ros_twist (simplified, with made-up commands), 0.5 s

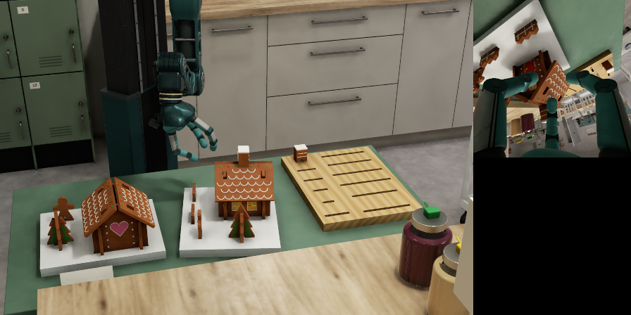R 267 -201 170, 46 29 -84, 31 83 46, 50, tips 0 -33 152, 29 17 153, -29 16 153. Base. Camera 1236 -1546 1030, -47 74 -47, 84 53 -1

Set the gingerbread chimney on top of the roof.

twist: {linear: {x: 0.105, y: 0.205, z: -0.015}, angular: {x: -0.06, y: 0.20, z: 0.85}}
gripper: {position: 0.050}
thumb: {thumb_x: 0.000, thumb_y: 0.000, thumb_z: 0.000}
index: {index_x: 0.000, index_y: 0.000, index_z: 0.000}
middle: {middle_x: 0.000, middle_y: 0.000, middle_z: 0.000}
cmd_vel: {linear: {x: 0.000, y: 0.000}, angular: {z: 0.000}}
